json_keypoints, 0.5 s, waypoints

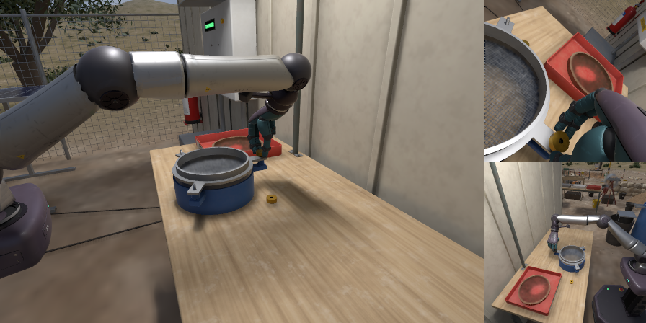R 666 -120 902, 0 0 -100, 12 99 0, 21, tips 15 26 124, 24 63 126, 7 62 126, -10 40 66, -21 39 60. Base. Camera 243 -675 1162, 50 77 -39, 83 -56 -4
{"arm": {"points": [666.3, -119.4, 1022.2, 663.4, -140.1, 902.2, 668.3, -99.3, 902.1], "thumb": [14.8, 26.2, 124.3], "index": [23.8, 63.1, 125.9], "middle": [6.7, 61.6, 125.9], "ring": [-9.8, 40.2, 65.8], "little": [-21.4, 39.1, 59.7]}, "base": [0.0, 0.0, 0.000]}

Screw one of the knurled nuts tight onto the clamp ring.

{"arm": {"points": [667.0, -119.7, 1021.6, 663.0, -131.0, 901.7, 669.7, -108.9, 901.6], "thumb": [16.8, 43.0, 119.7], "index": [22.7, 53.6, 122.4], "middle": [6.1, 53.8, 122.0], "ring": [-9.7, 40.2, 61.1], "little": [-19.9, 39.1, 54.3]}, "base": [0.0, 0.1, 0.000]}
